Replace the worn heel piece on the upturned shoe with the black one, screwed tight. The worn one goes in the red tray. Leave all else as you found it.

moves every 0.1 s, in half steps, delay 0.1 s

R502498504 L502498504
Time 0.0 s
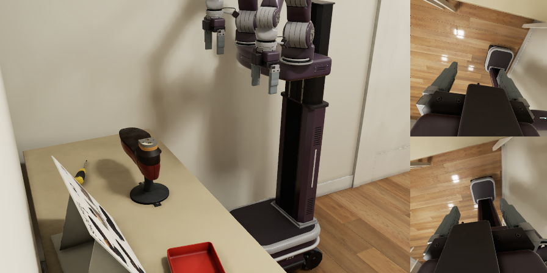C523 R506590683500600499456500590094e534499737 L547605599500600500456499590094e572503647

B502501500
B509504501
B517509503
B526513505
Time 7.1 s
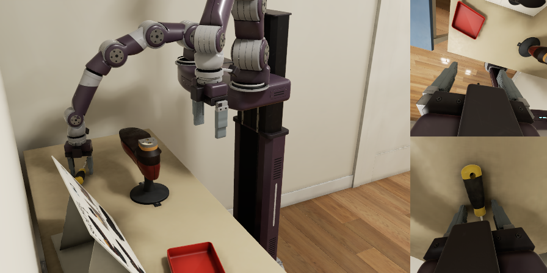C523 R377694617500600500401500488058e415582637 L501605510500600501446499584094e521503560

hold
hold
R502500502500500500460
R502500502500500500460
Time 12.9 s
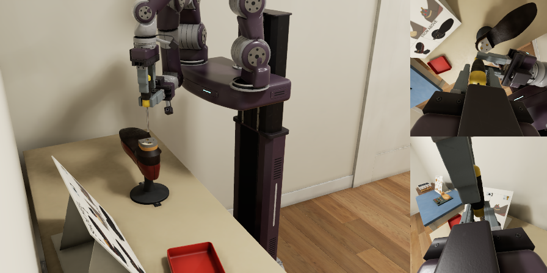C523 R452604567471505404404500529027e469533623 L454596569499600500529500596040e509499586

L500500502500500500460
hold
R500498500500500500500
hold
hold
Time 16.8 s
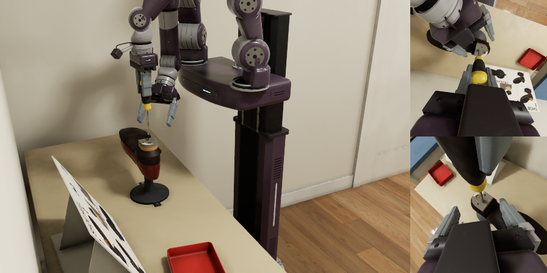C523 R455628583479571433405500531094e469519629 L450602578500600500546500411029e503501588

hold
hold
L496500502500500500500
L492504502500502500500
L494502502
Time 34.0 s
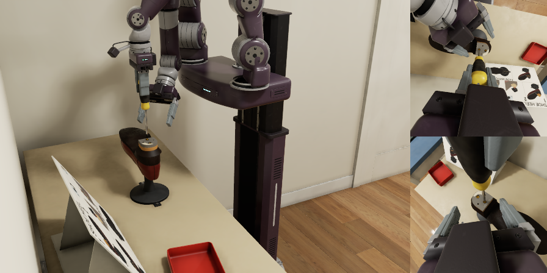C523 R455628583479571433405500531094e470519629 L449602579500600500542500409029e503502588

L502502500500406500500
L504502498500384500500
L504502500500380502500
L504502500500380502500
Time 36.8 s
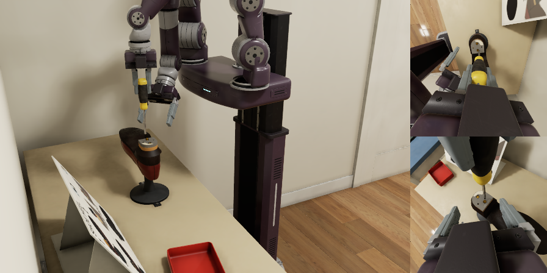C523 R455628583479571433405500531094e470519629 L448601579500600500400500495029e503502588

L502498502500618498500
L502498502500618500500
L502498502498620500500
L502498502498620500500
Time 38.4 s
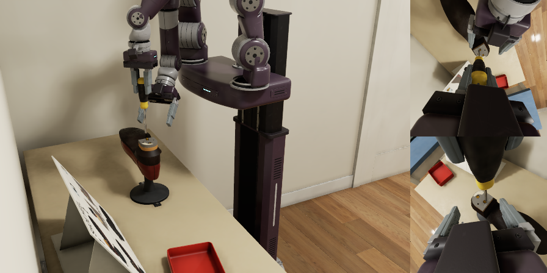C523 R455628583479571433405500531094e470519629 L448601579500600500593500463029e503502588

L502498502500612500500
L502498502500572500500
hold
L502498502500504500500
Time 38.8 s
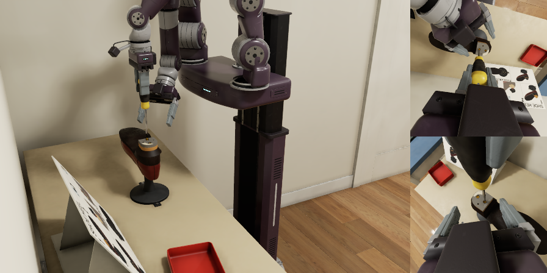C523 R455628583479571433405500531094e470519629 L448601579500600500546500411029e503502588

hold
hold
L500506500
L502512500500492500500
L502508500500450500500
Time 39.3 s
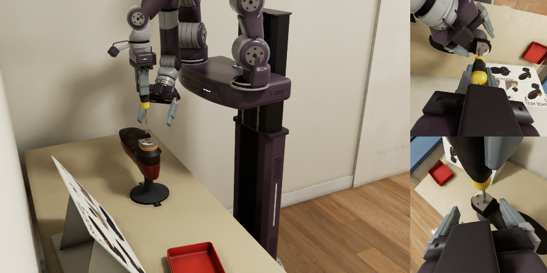C523 R455628583479571433405500531094e470519629 L448602579500600500541500409029e503502588

L504502500500406500500
L504502498500384500500
L504502500500380500500
L504502500500380500500
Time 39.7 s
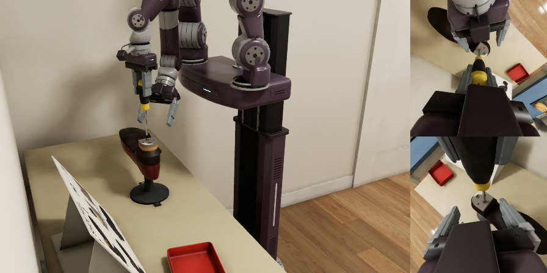C523 R455628583479571433405500531094e470519629 L449603578500600500585500447029e503502588

L506502500500380502500
L506502502500380502500
L504502502500378500500
L502502502502378500500
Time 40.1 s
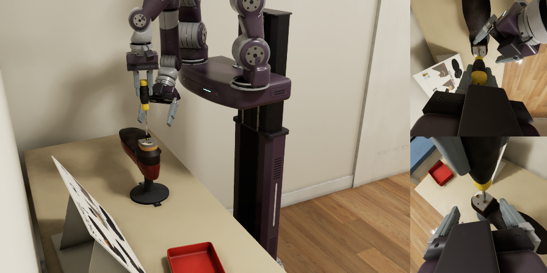C523 R455628583479571433405500531094e470519629 L450603578500600499595500532029e503502588

L504502504502378502500
L504502504500380502500
L502502504500380502500
L500502504500380502500
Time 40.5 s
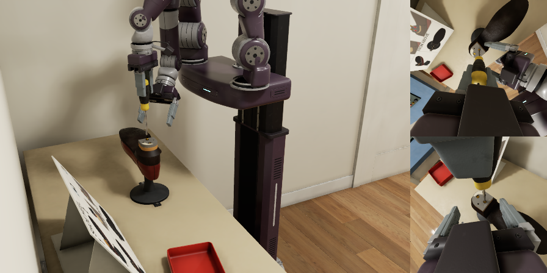C523 R455628583479571433405500531094e470519629 L450603579500600499534500594029e504502588

L500502504500378502500
L498502504500378502500
L498502504500378502500
L498502502500378502500
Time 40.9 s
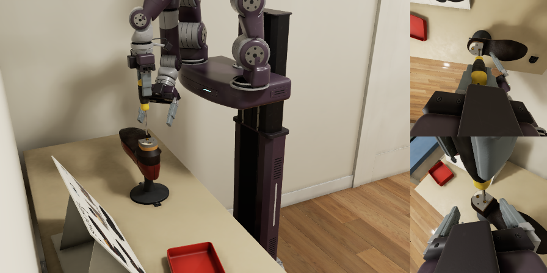C523 R455628583479571433405500531094e470519629 L450603579501600500449501586029e504502588

L498502502500380502500
L498502502500378502500
L498502500500380502500
L498502500500380502500
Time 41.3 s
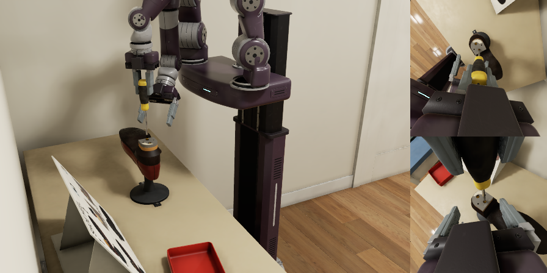C523 R455628583479571433405500531094e470519629 L450603580501600500401501513029e503502588

L498500500498388502500
L498494500498428502500
L500488498500480500500
L500488496500544500500
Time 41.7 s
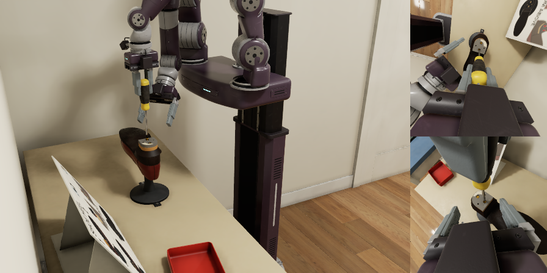C523 R455628583479571433405500531094e470519629 L449602580500600500416500446029e503502588

L500494494498594500500
L500498496498616500500
L500498500500618500500
L502498502500620498500
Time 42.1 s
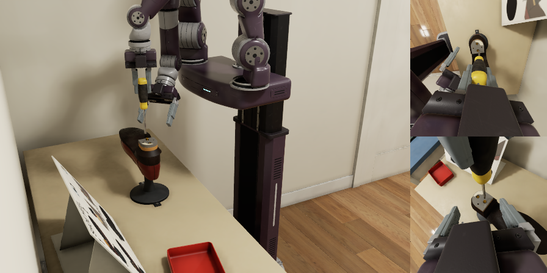C523 R455628583479571433405500531094e470519629 L448601578500600499400500495029e504502588

L502498502500618498500
L502498502500618498500
L502498502500620500500
L502498502500620500500
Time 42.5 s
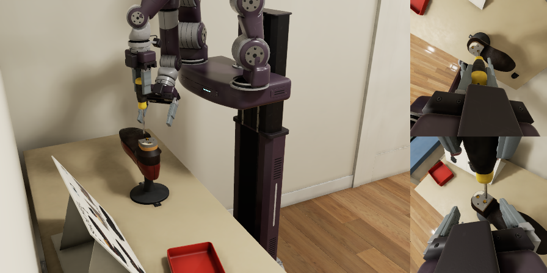C523 R455628583479571433405500531094e470519629 L448601579500600500434500575029e503502588

L502498500500620500500
L502498500498618500500
L502498502498618500500
L502498502498620498500
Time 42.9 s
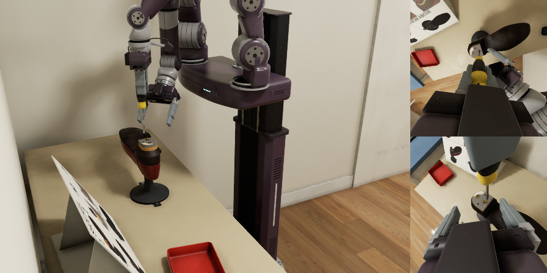C523 R455628583479571433405500531094e470519629 L448601578500600500516500599029e504502588

L502498502500620498500
L500498502500620500500
L500498500500620500500
L502498502500620500500
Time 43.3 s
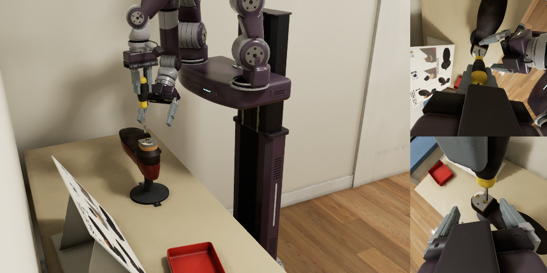C523 R455628583479571433405500531094e470519629 L448601579500600500587500549029e503502588

L502498502500618500500
L502498502500618500500
L502498502500620500500
L502498502500622500500
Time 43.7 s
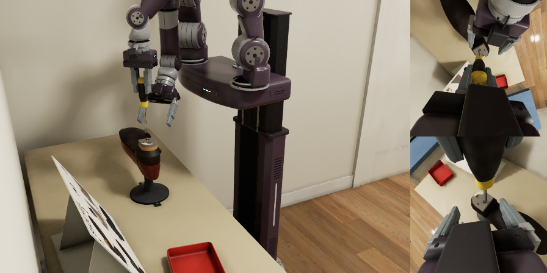C523 R455628583479571433405500531094e470519629 L448601579500600500593500463029e503502588

L502498500500610500500
L502498500500570500500
hold
hold
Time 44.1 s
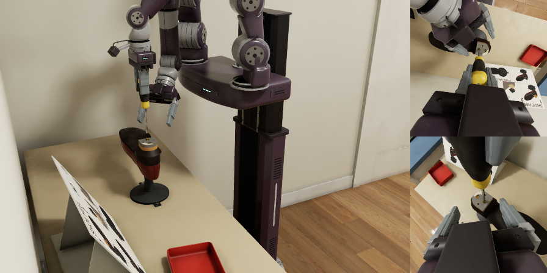C523 R455628583479571433405500531094e470519629 L448601578500600500543500410029e503502588

hold
L502506502
L502512502500492502500
L502510502500452502500
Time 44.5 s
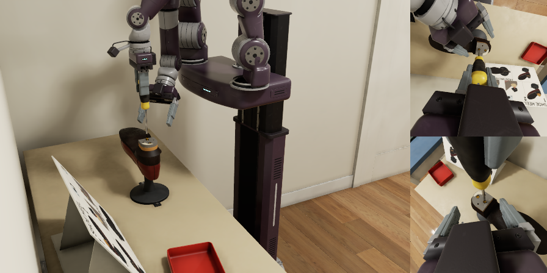C523 R455628583479571433405500531094e470519629 L448602578500600500542500409029e503502588

L502502500500406500500
L504502500500384500500
L504502500500380500500
L504502500502380502500
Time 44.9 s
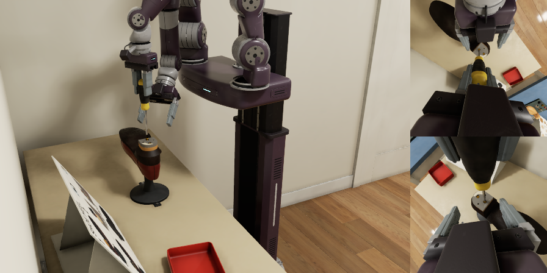C523 R455628583479571433405500531094e470519629 L449602578500600499590500456029e503502588

L504502500502378502500
L504502502502380502500
L504502502500378500500
L502502504500378500500
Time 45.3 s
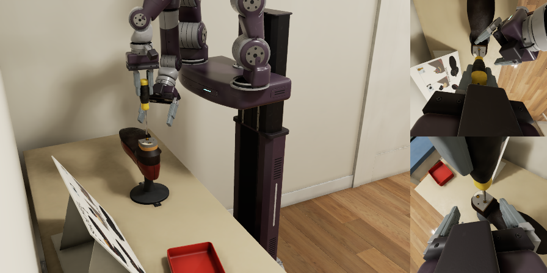C523 R455628583479571433405500531094e470519629 L450602578500600500590500543029e504502588

L502502504502380502500
L504502504502378502500
L502502504500380502500
L500502506500378502500
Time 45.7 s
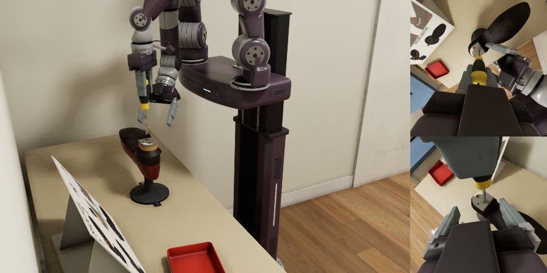C523 R455628583479571433405500531094e470519629 L450602579500600500524500597029e504502588

L500502506500380502500
L500502504502380502500
L498502504502380502500
L498502504500378502500
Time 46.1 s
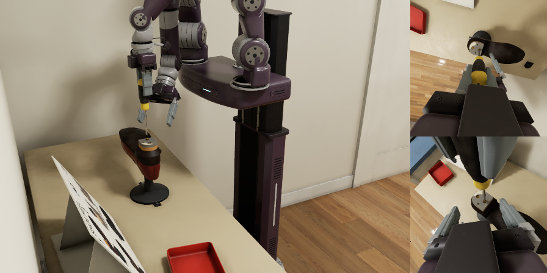C523 R455628583479571433405500531094e470519629 L450602580500600500439500580029e504502588

L498502502500378502500
L498502502500378502500
L496502502500378502500
L496502500500380502500
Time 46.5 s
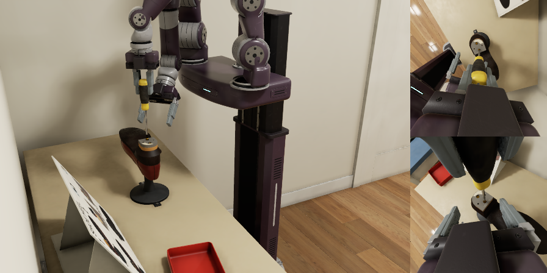C523 R455628583479571433405500531094e470519629 L450602580500600499400500502029e504502589

L496502500500388502500
L498502500500428502500
L500502500500474502500
hold
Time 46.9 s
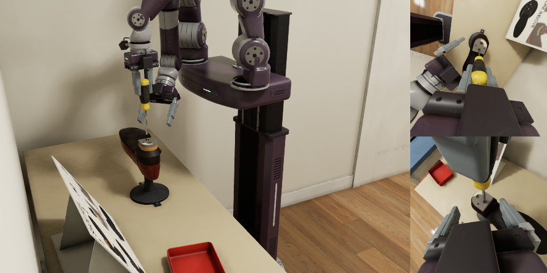C523 R455628583479571433405500531094e470519629 L449602580500600500419500442029e503502589

hold
L502494500
L502486498500508500500
L505488484500548500500
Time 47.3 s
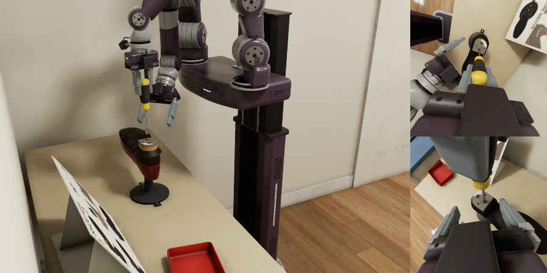C523 R455628583479571433405500531094e470519629 L449602580500600500419500442029e503502589

L511494473500592500500
L514502469500612498500
L512506471498618498500
L507508482498616500500
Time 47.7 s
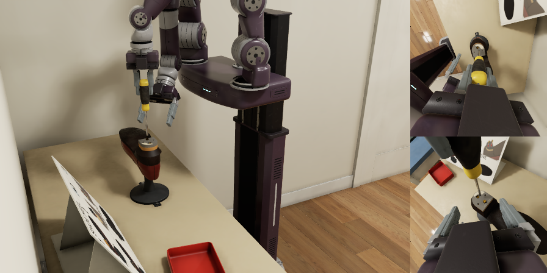C523 R455628583479571433405500531094e470519629 L451601574500600500400500505029e505501587

L504506494500618500500
L502502500500618498500
L502500502498618498500
L502498502498618500500
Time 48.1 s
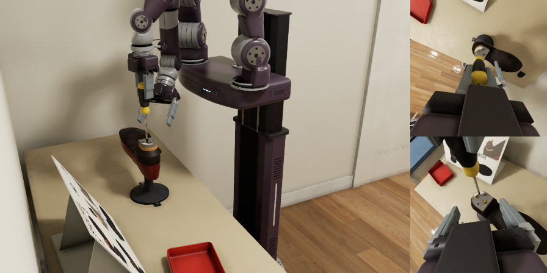C523 R455628583479571433405500531094e470519629 L451603572500600500440500580029e504502586

L502498502500618500500
L502498502500616500500
L502498502500618500500
L502498502498618498500
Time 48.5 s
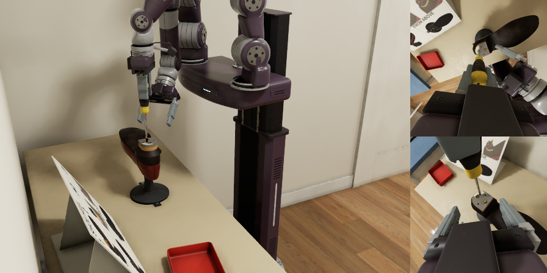C523 R455628583479571433405500531094e470519629 L451603572499600500523500597029e504502586

L502498502498618498500
L502498502500618500500
L502498500500616500500
L502498500500618500500
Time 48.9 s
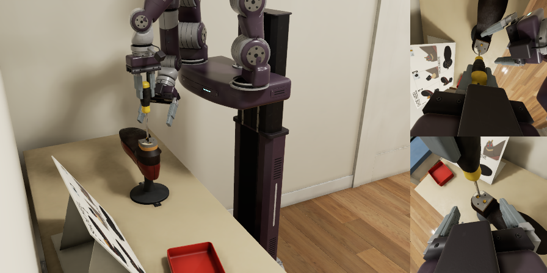C523 R455628583479571433405500531094e470519629 L451603572500600500584500554029e504502586

L500498502500618500500
L500498502500616500500
L502498502500616500500
L502498502500618500500
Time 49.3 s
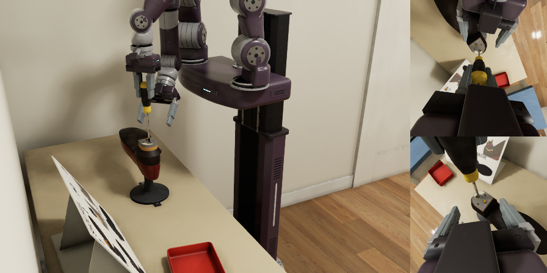C523 R455628583479571433405500531094e470519629 L451603572500600500591500459029e504502586

L502498502500610500500
L502498502500570500500
hold
L502498500500504502500
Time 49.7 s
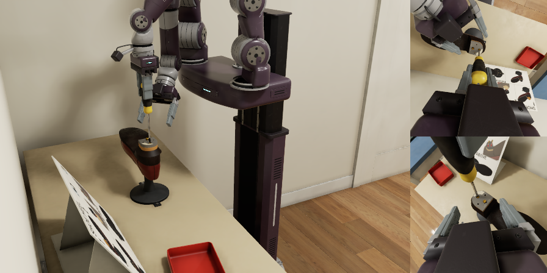C523 R455628583479571433405500531094e470519629 L451603572500600500551500414029e504502586

hold
L502498502
hold
L502506502
L504512502500492498500
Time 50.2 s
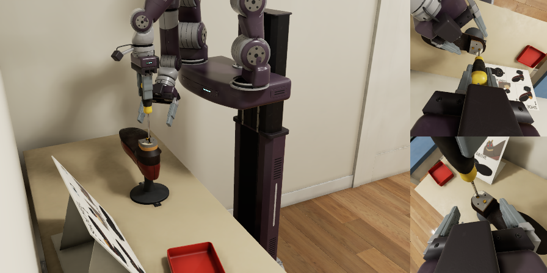C523 R455628583479571433405500531094e470519629 L451603572499600500549500413029e504502586

L504510500500450500500
L504504500500406500500
L504504498500386500500
L504504498500380500500
